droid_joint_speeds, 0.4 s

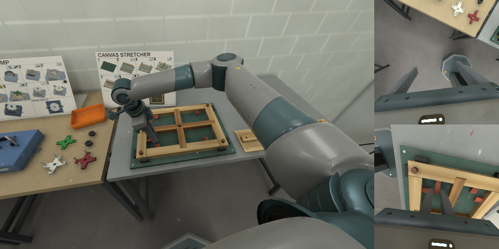R joints 88 18 -97 96 87 -96 0, 579 -80 35, -5 -23 -97, 98 -22 0, 21. L joints 119 83 -80 130 -60 115 -109, 340 434 302, 0 -1 -100, 28 -96 1, 128. Torso joints 697. Base. Head -25 46. Camera 128 -31 565, 63 -29 -72, -42 -91 0

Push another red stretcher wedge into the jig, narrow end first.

[-0.08, 0.18, 0.09, 0.17, -0.10, 0.25, -0.04, 0.86, 0.00, 0.01, 0.00, 0.00, -0.01, 0.00, -0.01, 0.00, 0.000, 0.000, 0.000, 0.000, 0.00, 0.00]
